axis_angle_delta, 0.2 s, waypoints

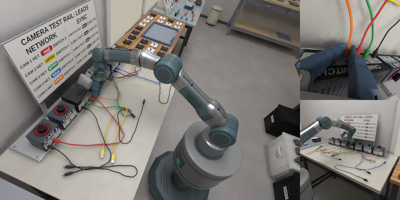R 696 -274 49, 15 34 -93, 35 86 37, 13. Base. Camera 536 419 842, -16 -65 -74, -98 5 17

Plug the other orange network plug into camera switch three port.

position: 0.0 0.0 1.5; rotation: 0.32 -0.93 -0.18 0.3; gripper: 3.4
base: 0.0 0.1 0.0
